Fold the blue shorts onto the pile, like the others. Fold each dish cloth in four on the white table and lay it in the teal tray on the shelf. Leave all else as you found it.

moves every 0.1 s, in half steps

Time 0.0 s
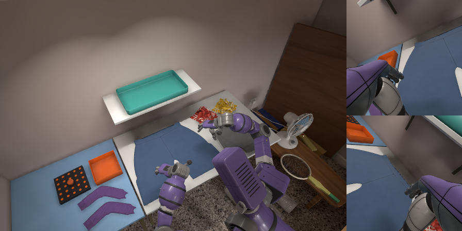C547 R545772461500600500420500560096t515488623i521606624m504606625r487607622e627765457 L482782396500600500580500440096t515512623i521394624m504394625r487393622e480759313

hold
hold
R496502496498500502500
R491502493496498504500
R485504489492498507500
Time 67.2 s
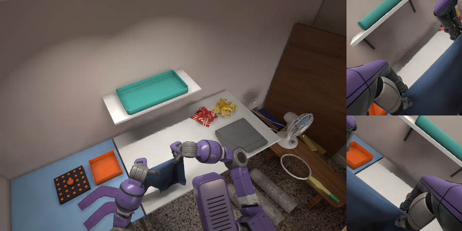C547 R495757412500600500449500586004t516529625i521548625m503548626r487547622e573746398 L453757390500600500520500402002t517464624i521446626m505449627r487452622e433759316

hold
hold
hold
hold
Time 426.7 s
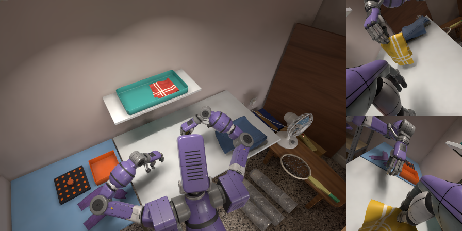C547 R511782465483598495406483471000t515538626i520553626m505552628r488547622e598768442 L465797424505600505431507428048t515485625i521422625m504422625r487421622e398773353

hold
hold
hold
hold
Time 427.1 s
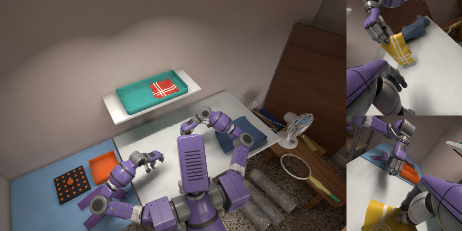C547 R511782465484598495406483471000t515538626i520553626m505552628r488547622e598768442 L465797424505600505431507428048t515485625i521422625m504422625r487421622e398773353

hold
hold
hold
hold
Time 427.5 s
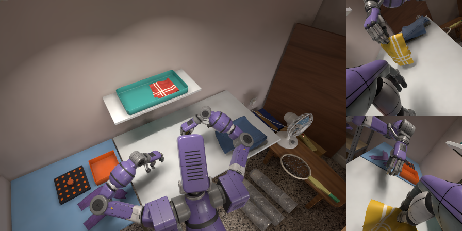C547 R511782465484598495406483471000t515538626i520553626m505552628r488547622e598768442 L465797424505600505431507428048t515485625i521422625m504422625r487421622e398773353

hold
hold
hold
hold
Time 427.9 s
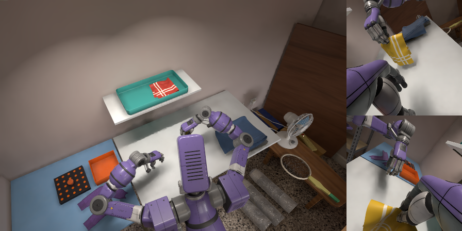C547 R511782465484598495406483471000t515538626i520553626m505552628r488547622e598768442 L465797424505600505431507428048t515485625i521422625m504422625r487421622e398773353

hold
hold
hold
hold
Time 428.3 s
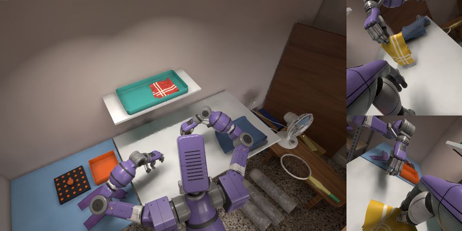C547 R511782465484598495406483471000t515538626i520553626m505552628r488547622e598768442 L465797424505600505431507428048t515485625i521422625m504422625r487421622e398773353

hold
hold
hold
hold
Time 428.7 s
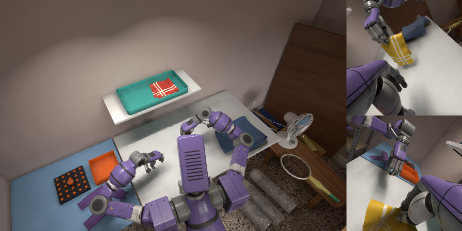C547 R511782465484598495406483471000t515538626i520553626m505552628r488547622e598768442 L465797424505600505431507428048t515485625i521422625m504422625r487421622e398773353

hold
hold
hold
hold
hold
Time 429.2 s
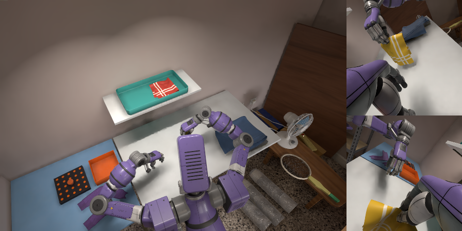C547 R511782465484598495406483471000t515538626i520553626m505552628r488547622e598768442 L465797424505600505431507428048t515485625i521422625m504422625r487421622e398773353

R504480498500500504500 L483474493506498496500
R508458493499500508500 L467450486510496493500
R509446489497500508500 L459438481511494491500
R509448491497498508500 L461438481509494491500
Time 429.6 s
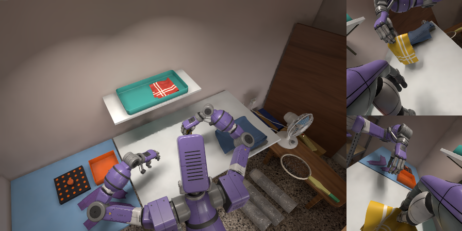C547 R513774464479598493407478472000t515538626i520553626m505552628r488547622e598766441 L459787421509599512433515427048t515485625i521422625m504422625r487421622e397772346

R510452493497498510500e506482496 L459438483509496491500
R509450491497500510500 L459438483509496491500
R509450489497500508500 L459440483511496491500
R509450491497498508500 L459440483511494491500
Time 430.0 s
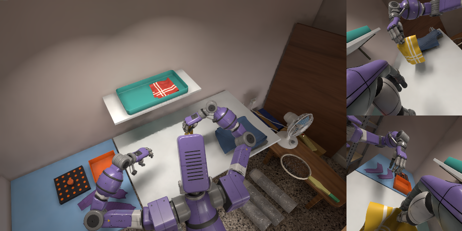C547 R514764462472596491409471471000t515538626i520553626m505552628r488547622e600763440 L451774418515597520437525427048t515485625i521422625m504422625r487421622e397769336

R507450491497498508500 L459440483509494491500
R507450491497500510500 L461438483509496491500
R509448491497500510500 L461438483509496491500
R509450491497500508500 L461440483509494491500
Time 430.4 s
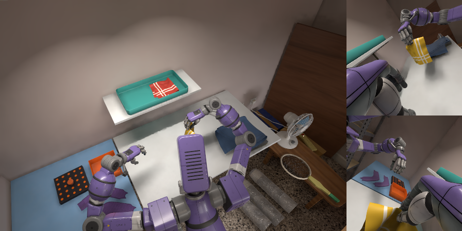C547 R516753460466593489411464472000t515538626i520553626m505552628r488547622e599761440 L443761415520594527441534427048t515485625i521422625m504422625r487421622e397768330

R507450491497498508500 L459440483511494491500
R507450491497498510500e500480496 L459438483511496491500e501500488
R509450491499500510500 L459438483509496491500e503494492
R511450491499500508500 L461440483509496491500
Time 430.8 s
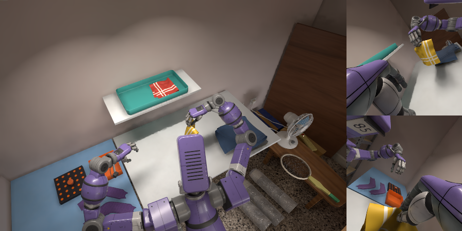C547 R518742458460591487414458472000t515538626i520553626m505552628r488547622e599757439 L434747411526590535447544428048t515485625i521422625m504422625r487421622e397767327

R509448491497500508500 L461440483511494491500
R508454493497500508500 L463446485510496493500
R504472496498500506500 L477464492506498496500
R502490498
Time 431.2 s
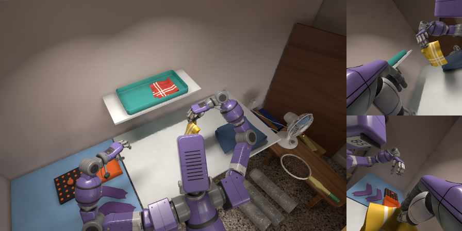C547 R519734457455588486416453473000t515538626i520553626m505552628r488547622e599754439 L428738409529587541450550429048t515485625i521422625m504422625r487421622e397765327

hold
L500500500
hold
R500498500 L500498500
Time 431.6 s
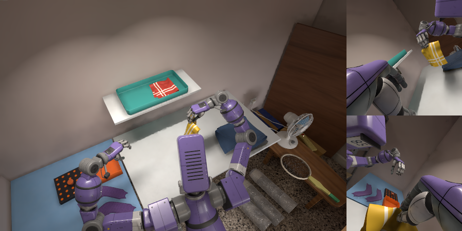C547 R519734457455588486416453472000t515538626i520553626m505552628r488547622e599754439 L428738409528587541450550429048t515485625i521422625m504422625r487421622e397765327

R500490500e488502507 L500490500
R500480498e481500509 L500480498e500486504
R500472498e479492510 L500472498e498480506
R502462498e478482508 L500464498e499476512
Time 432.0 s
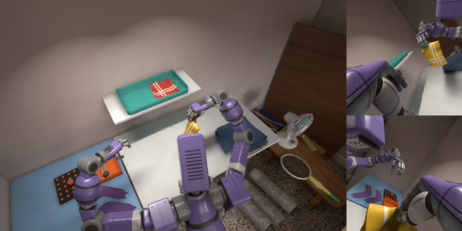C547 R519731457456588486416453473000t515538626i520553626m505552628r488547622e595754441 L428734409528587541450550429048t515485625i521422625m504422625r487421622e397763328

R500450498e476470506 L500452500e499470518
R500450500e476466504 L500450500e500466522
R500450500e480462501 L500450500e501464516
R500456500502500500500e484464499 L500454500e501464512
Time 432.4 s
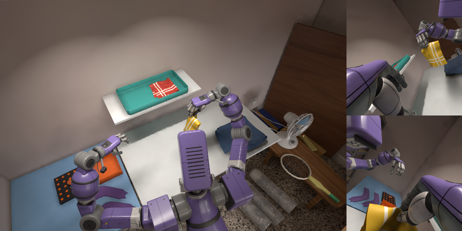C547 R519719456455588486416453472000t515538626i520553626m505552628r488547622e591747441 L428723408529587541450550429048t515485625i521422625m504422625r487421622e397755332

R500462500e486468501 L500460500502498500500e501468508
R500466500e490470499 L502466500e502472504
R500466500e492470499 L502466500e500470506
R500462500e490466499 L500464500e503468510
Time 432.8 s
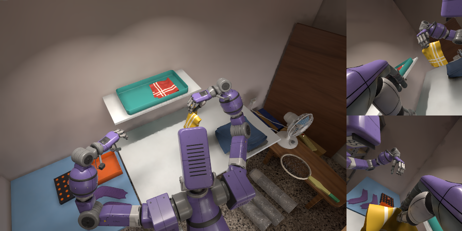C547 R519712456455588486416453472000t515538626i520553626m505552628r488547622e588740441 L428716408528586542451551429048t515485625i521422625m504422625r487421622e398749334

R500458500e490462499 L500460500e503464510
R500454500e490458497 L500456500e503460508
R500454500e488458497 L500452500e503458512
R500460500e490464499 L500460500e503464510
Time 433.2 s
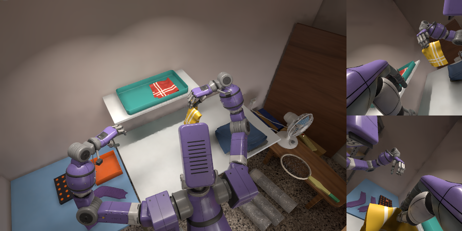C547 R519702456455588486416453472000t515538626i520553626m505552628r488547622e586731441 L428705408528586542451551429048t515485625i521422625m504422625r487421622e398741336

R500460500e492462497 L500460500e503464508
R500458500e492460497 L500460500e502462506
R500458498e492460497 L500458498e502460506
R500460498e492462497 L500460498e504462506
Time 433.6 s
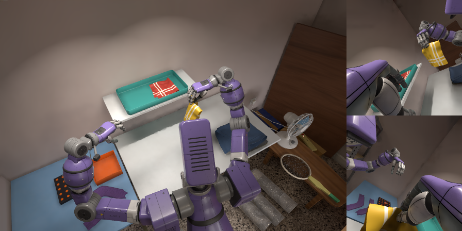C547 R519694456455588486416453472000t515538626i520553626m505552628r488547622e584723440 L428698408528586542451551429048t515485625i521422625m504422625r487421622e399733337

R500460500e492462495 L500460500e504462504
R500452500e492454495 L500452500e506454506
R500452500e491452493 L500452500e506454504
R500450500e489450491 L500450498e506452504
